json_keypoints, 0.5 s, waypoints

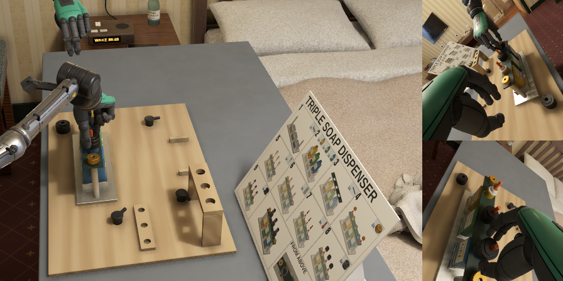R 494 -51 153, 1 -1 -100, 25 97 0, 39, tips 15 19 124, 24 73 125, 6 74 126, -10 40 66, -21 39 60. L 472 281 202, 13 -27 -96, -16 94 -28, 20, tips 15 -29 125, 24 -64 125, 6 -64 126, -10 -40 66, -21 -39 59. Base. Camera 483 -1174 902, 20 80 -56, 98 -22 4
{"right": {"points": [493.5, -50.5, 272.7, 487.0, -79.8, 152.8, 502.0, -22.4, 152.7], "thumb": [14.9, 19.4, 124.4], "index": [23.7, 73.4, 125.4], "middle": [6.3, 74.2, 125.6], "ring": [-9.9, 40.3, 66.0], "little": [-21.5, 38.9, 59.5]}, "left": {"points": [456.7, 312.8, 316.8, 468.5, 300.0, 196.4, 475.1, 261.9, 207.8], "thumb": [15.1, -29.1, 124.6], "index": [24.0, -64.4, 125.3], "middle": [6.2, -64.4, 125.8], "ring": [-10.0, -40.0, 66.0], "little": [-21.1, -39.3, 59.2]}, "base": [0.0, 0.0, 0.000]}

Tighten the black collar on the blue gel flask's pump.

{"right": {"points": [495.9, -51.9, 270.3, 515.8, -73.5, 150.2, 475.4, -29.9, 150.4], "thumb": [14.6, 18.8, 124.4], "index": [23.7, 73.0, 125.3], "middle": [6.3, 74.3, 125.5], "ring": [-9.9, 40.4, 65.6], "little": [-21.1, 39.4, 59.2]}, "left": {"points": [456.8, 313.3, 316.4, 468.6, 300.4, 196.0, 475.1, 262.5, 207.4], "thumb": [15.1, -28.9, 124.6], "middle": [6.2, -64.3, 125.8], "ring": [-10.0, -40.0, 66.2], "little": [-21.6, -39.3, 58.7]}, "base": [0.0, 0.1, 0.000]}
